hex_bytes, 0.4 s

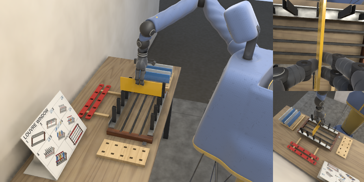R 55 956 1546, -1 100 -4, -26 -4 -96, 0, tips 0 -10 176, 15 11 177, -15 11 178. Base. Camera 1213, 2 55 83, 100 -3 0

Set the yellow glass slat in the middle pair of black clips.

80A7F8920800800800FFF800800800800800800800800800800800800
